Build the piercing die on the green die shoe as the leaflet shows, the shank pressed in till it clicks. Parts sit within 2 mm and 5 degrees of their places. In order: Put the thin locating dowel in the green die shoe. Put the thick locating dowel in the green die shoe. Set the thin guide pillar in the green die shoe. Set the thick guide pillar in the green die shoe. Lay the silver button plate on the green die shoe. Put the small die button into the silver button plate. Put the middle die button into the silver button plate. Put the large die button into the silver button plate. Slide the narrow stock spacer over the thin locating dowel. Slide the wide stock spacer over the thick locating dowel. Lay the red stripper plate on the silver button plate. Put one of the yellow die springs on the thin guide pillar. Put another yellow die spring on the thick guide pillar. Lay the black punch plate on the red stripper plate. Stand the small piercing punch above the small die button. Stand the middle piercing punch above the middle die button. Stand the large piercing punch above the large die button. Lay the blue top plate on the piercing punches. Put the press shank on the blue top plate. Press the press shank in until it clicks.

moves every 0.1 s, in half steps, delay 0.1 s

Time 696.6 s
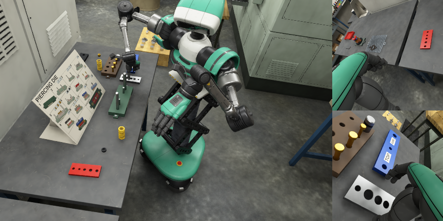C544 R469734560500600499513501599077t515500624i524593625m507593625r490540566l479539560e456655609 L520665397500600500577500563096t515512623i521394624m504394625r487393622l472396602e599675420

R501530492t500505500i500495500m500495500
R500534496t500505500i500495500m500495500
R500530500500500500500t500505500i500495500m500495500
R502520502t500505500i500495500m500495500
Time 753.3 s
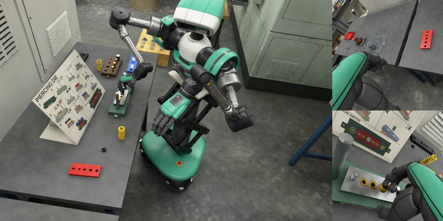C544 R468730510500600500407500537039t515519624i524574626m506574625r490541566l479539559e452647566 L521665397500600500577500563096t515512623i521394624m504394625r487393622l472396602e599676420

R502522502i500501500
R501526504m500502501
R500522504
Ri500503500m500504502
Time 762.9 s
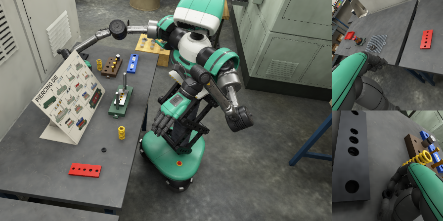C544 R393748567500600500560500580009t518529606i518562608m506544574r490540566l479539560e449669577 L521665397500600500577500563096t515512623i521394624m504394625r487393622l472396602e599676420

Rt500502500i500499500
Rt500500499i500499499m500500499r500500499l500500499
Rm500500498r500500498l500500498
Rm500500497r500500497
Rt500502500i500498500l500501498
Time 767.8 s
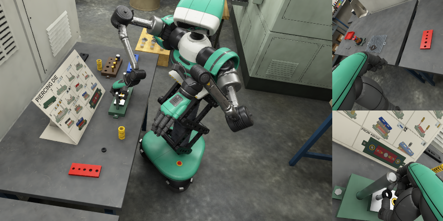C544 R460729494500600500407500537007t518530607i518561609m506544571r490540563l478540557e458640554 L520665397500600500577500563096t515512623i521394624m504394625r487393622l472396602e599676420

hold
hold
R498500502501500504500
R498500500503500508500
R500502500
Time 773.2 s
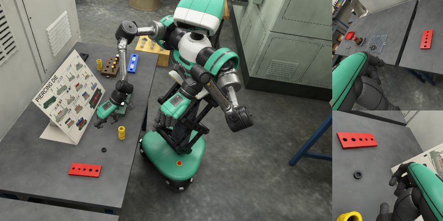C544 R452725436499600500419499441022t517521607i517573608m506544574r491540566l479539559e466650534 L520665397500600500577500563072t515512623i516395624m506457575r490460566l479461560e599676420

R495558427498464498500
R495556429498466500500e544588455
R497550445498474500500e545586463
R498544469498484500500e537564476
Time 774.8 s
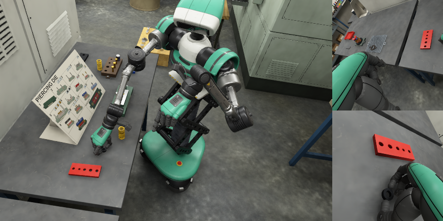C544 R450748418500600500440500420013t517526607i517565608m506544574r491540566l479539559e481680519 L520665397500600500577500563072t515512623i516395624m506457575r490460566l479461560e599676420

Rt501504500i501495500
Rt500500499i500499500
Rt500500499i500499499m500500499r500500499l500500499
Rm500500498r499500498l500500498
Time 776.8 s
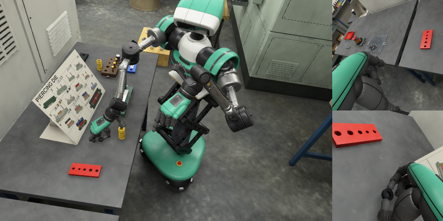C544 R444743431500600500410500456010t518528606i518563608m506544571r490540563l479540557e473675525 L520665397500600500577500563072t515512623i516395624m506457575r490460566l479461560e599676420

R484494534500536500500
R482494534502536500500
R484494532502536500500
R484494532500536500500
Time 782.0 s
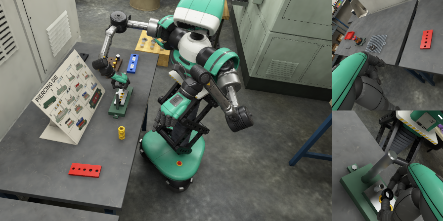C544 R460729516500600500596500529010t518528606i518563608m506544571r490540563l479540557e449660582 L520665397500600500577500563072t515512623i516395624m506457575r490460566l479461560e599676420

R516508518500522500500
R509512511500514500500
R503508504
hold
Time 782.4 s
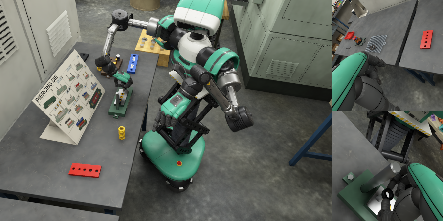C544 R462730519500600500599500514010t518528606i518563608m506544571r490540563l479540557e450661590 L521665397500600500577500563072t515512623i516395624m506457575r490460566l479461560e599676420

hold
R500500500499500496500
R500502498499500494500
R500502498499500494500
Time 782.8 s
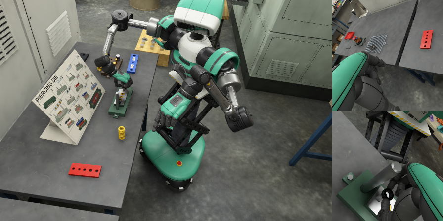C544 R463731519502600500599498514010t518528606i518563608m506544571r490540563l479540557e450661590 L521665397500600500577500563072t515512623i516395624m506457575r490460566l479461560e599676420

R500504500
R500506500500500500500
R500508500
R500510500
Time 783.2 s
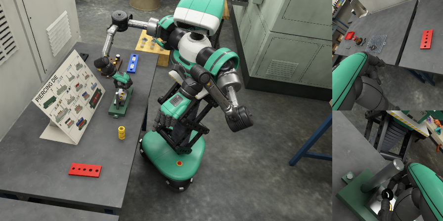C544 R463732519503600499599497514010t518528606i518563608m506544571r490540563l479540557e450662590 L520665397500600500577500563072t515512623i516395624m506457575r490460566l479461560e599676420

R500514500
R500518500
R500520500
R500518500
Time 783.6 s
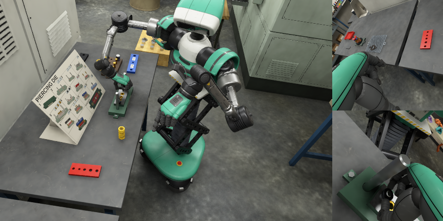C544 R463735519503600500599497514010t518528606i518563608m506544571r490540563l479540557e450663589 L520665397500600500577500563072t515512623i516395624m506457575r490460566l479461560e599676420

R500512500
R500508500
R500506500
R500504500
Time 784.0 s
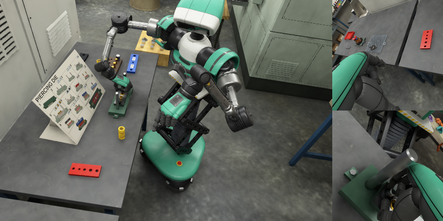C544 R463738519503600500599497514010t518528606i518563608m506544570r490540563l479540557e450664589 L521665397500600500577500563072t515512623i516395624m506457575r490460566l479461560e599676420

hold
hold
Rt499500500
R500500500t499500500i500499500
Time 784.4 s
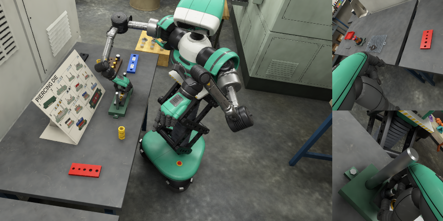C544 R463738519503600500599497514010t518528606i518563608m506544570r490540563l479540557e450665589 L521665397500600500577500563072t515512623i516395624m506457575r490460566l479461560e599676420

R500498500t500499500i500501500
R500494500t500499500i500502500
R507482491t500498500i500502500
R519468480t500497500i500503500
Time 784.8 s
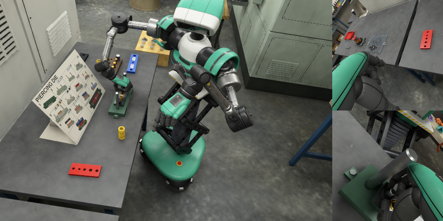C544 R463737519503600500599497514012t518527606i518564608m506544571r490540563l479540557e450664589 L520665397500600500577500563072t515512623i516395624m506457575r490460566l479461560e599676420

R538468456t499493500i499508499m500500501r500500501l500500501
R550476440i499508499m500500502r500500502
R545486445t499497500m500500503l500500502
R531492463r500500502
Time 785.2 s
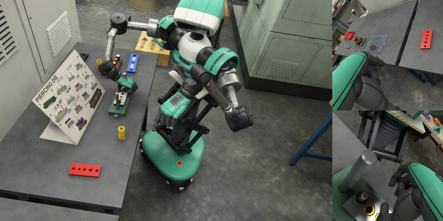C544 R471731509503600500599497515022t517520606i517572608m506544572r490540564l478540558e449663582 L521665397500600500577500563072t515512623i516395624m506457575r490460566l479461560e599676420

R514496484
Rm500500501l501499501
hold
hold
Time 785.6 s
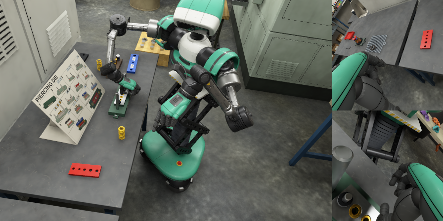C544 R473731505503600500599497514023t517521606i517573607m506544574r490540566l479539559e449663578 L520665397500600500577500563072t515512623i516395624m506457575r490460566l479461560e599676420

B501501499
B503504493
B507511480
B512518465
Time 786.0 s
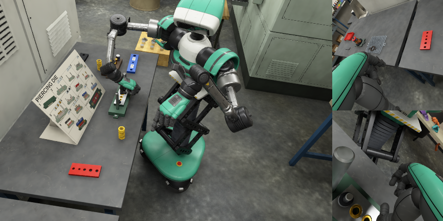C544 R473731506503600499599497513023t517521606i517573607m506544574r490540566l479539559e449663578 L519665396500600500578500562072t515512623i516395624m506457575r490460566l479461560e598676419

R500500496 B517525452
B521530442
B524534434
B526536428
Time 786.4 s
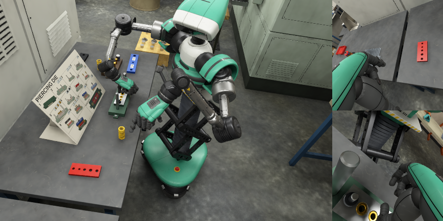C544 R469731506503600499600497498023t517521606i517573607m506544574r490540566l479539559e456663581 L498665391500600500587500550072t515512623i516395624m506457575r490460566l479461560e582676404

B526536426
B526535428
B524534433
B521530440
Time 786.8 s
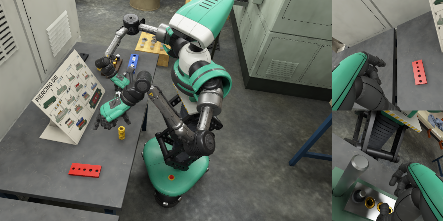C544 R463731508503600498596497474023t517521606i517573607m506544574r490540566l479539559e470663585 L463665390500600500596500527072t515512623i516395624m506457575r490460566l479461560e545676380

B517525450
B513519463
B508512477
hold
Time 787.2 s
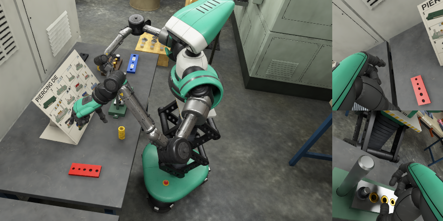C544 R461731510503600498593497463023t517521606i517573607m506544574r490540566l479539559e475663585 L447665392500600500599500516072t515512623i516394624m506457575r490460566l479461560e529676374

hold
hold
hold
hold
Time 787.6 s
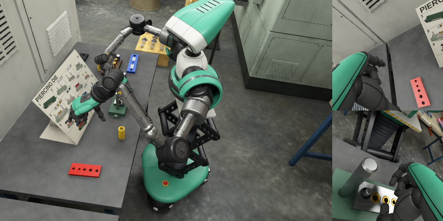C544 R461731511502600498593497463023t517521606i517573607m506544574r490540566l479539559e476663585 L447665393500600500599500516072t515512623i516394624m506457575r490460566l479461560e526676374

hold
Lm500500501
Li502500500m499498513
Li505500500m499487534
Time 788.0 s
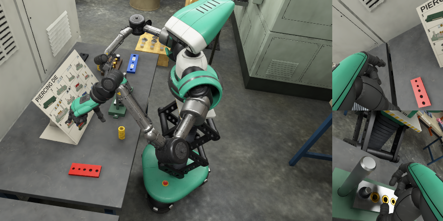C544 R461731510503600498593497463023t517521606i517573607m506544574r490540566l479539559e476663585 L447665392500600500599500516072t515512623i516395624m506457575r490460566l479461560e526676373

Li507499500m499457547
Li506499500m501446536
Lm501451517
Lm501473502
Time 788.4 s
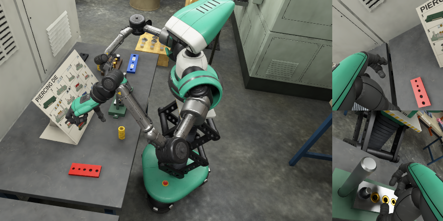C544 R461731510503600498593497463023t517521606i517573607m506544574r490540566l479539559e476663585 L447665393500600500599500516095t515512623i523394624m505412625r490460566l479461560e526676373

Lm501488499
Li500502501m500499499
R498490502500496500500 L500500500500504500500t500494501i500509501m500507500
R495478505500490500500 L498500500500510500500t500489501m500512500
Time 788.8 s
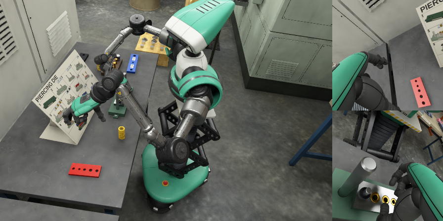C544 R461731510503600498593497463023t517521606i517573607m506544574r490540566l479539559e476663585 L447665393500600500599500515096t515512623i523395624m506396625r490460566l479461560e526676373

R491470509500482500500 L496514498500520500500t500492501m500506500
R486466512500472500500 L496534498500530500500t500494500i500505500m500505500
R482466514500466500500 L497548496500536500500t500494501m500504500l500500499
R482468514500464500500 L495550495500538502500t500480501i500511501m500511500r500500498l500500498
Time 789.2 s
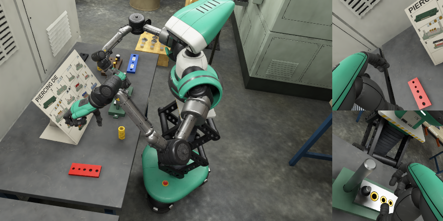C544 R459724513503600498598497478023t517521606i517573607m506544574r490540566l479539559e475661584 L446670392500600500600500498082t515502624i523405625m506405625r490460566l479461560e528678373

R482468516502464500500 L492552497500538500500t500493500i500503500m500503500r500500499l500500499
R482468516502464500500 L494552497502536500500t500503499i500499500m500498500r500500501
R482470516500464500500 L494552497502536500500r500500501l500500501
R480470516500464500500 L495552495500536500500
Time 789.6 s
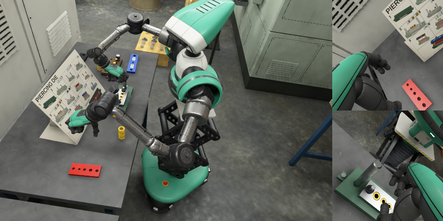C544 R455717516503600499600497505023t517521606i517573607m506544574r490540566l479539559e473658579 L445681392500600500595500470071t515495625i523409626m506409625r490460566l478461559e533682372

R482470516502464502500e496474481 L494552497500538500500t500503500
R482470516502464502500e498466482 L494552497500538500500m500499500
R482470516500464500500e500462482 L494552497500536502500
R482472518500466500500e500458482 L494554497500536502500
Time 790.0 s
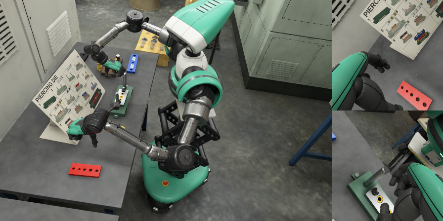C544 R451711520502600500595498532023t517521606i517573607m506544574r490540566l479539559e473653575 L443693391500600500583500445078t515500624i523407626m506407625r490460566l478461560e533686373

R482472518500466500500e502458480 L494552497500538500500
R484474516502464500500e504462482 L494552497500538500500
R482474516500464500500e506460483 L492550497500536500500
R482474516500464502500e509462489 L494552497500536500500
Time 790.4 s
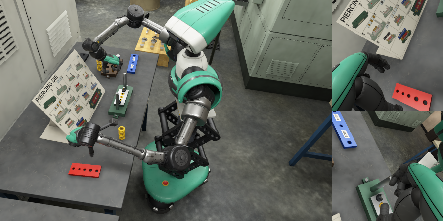C544 R447705523503600501583498556023t517521606i517573607m506544574r490540566l479539559e473645572 L442704390500600500565500424078t515500624i523407626m506407625r490460566l478461560e531690375

R482476516500464502500e509466489 L494552497500538500500
R482478516500464500500e511464489 L492550497500538500500
R484480516500466500500e513466494 L492552497498536500500
R482480516502466500500e515466494 L494552497498536502500
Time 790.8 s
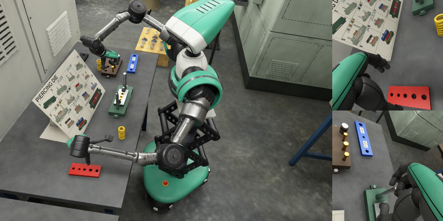C544 R443700527502600500565498576023t517521606i517573607m506544574r490540566l479539559e475637569 L440716389501600501541501409078t515500624i523407626m506407625r490460566l478461560e525692379

R482482518502464500500e513472496 L494550497500536502500
R482482516500464500500 L494552497500538500500
R482484516498464502500 L494550497498536500500
R482486518500464502500 L494550497498534500500
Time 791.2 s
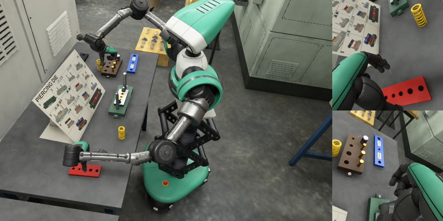C544 R439696531502600501543498590023t517521606i517573607m506544574r490540566l479539559e478631569 L439727389500600501515501401078t515500624i523407626m506407625r490460566l478461560e518693384

R484486518500466500500 L494542497500528500500
R484488516500466500500 L496532500500518500500
R482490516500464500500 L500518500500508502500
R482490516500464500500
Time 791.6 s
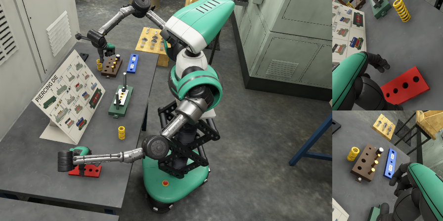C544 R435694534501600501517499599023t517521606i517573607m506544574r490540566l479539559e480630573 L438735389501600501497501400078t515500624i523407626m506407625r490460566l478461560e512692388

R484490516500464502500
R484492516500466502500e515492522
R482492518500466500500e515492522
R482492518500464500500 L500500500
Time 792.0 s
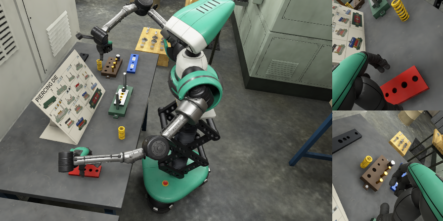C544 R431692538500600501491499600023t517521606i517573607m506544574r490540566l479539559e483629578 L438736388500600500497500400078t515500624i523407626m506407625r490460566l478461560e512692388

R482492516498464500500
R484494516498464500500
R482492516500464500500
R482492516500466500500
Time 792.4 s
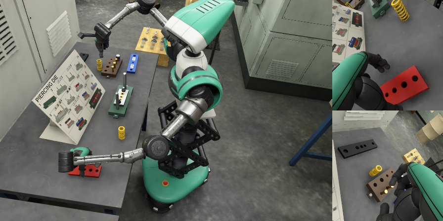C544 R427690542501600501464500593023t517521606i517573607m506544574r490540566l479539559e486629584 L438736388500600500497500400078t515500624i523407626m506407625r490460566l478461560e512692388

R484494516500466500500
R484494516498468502500
R486496512498474502500
R491498509500482500500
